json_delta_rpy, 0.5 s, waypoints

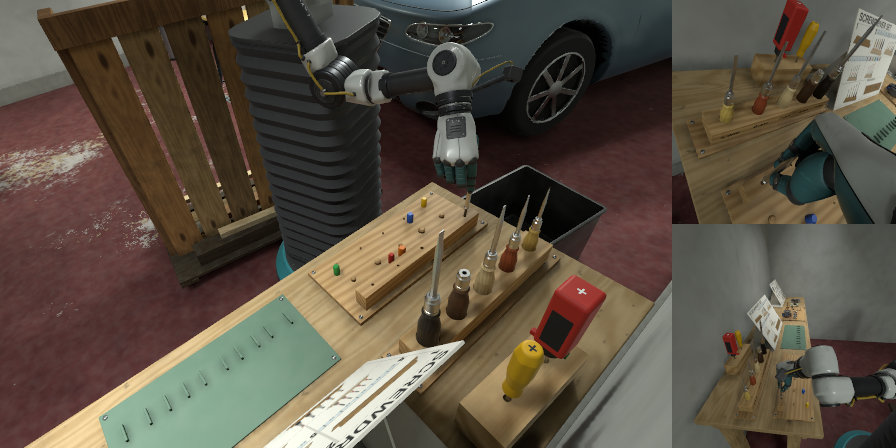R 531 -297 119, 20 6 -98, 30 -95 0, 0, tips 15 34 125, 17 51 125, 6 43 71, -10 40 62, -21 39 57. Base. Camera 654 -923 598, -43 60 -68, 85 51 -9

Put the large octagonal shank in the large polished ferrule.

{"arm": {"position": {"x": 9.6, "y": -40.0, "z": 55.8}, "rotation": {"roll": 0.3, "pitch": 0.1, "yaw": 0.0}, "thumb": {"thumb_x": 1.0, "thumb_y": 12.3, "thumb_z": -4.1}, "index": {"index_x": 1.0, "index_y": -9.7, "index_z": -3.2}, "middle": {"middle_x": 0.0, "middle_y": 0.0, "middle_z": -5.6}, "ring": {"ring_x": 0.0, "ring_y": 0.0, "ring_z": -4.0}, "little": {"little_x": -0.1, "little_y": 1.2, "little_z": -4.1}}, "base": {"forward": 0.0, "left": 0.1, "turn_left": 0.0}}
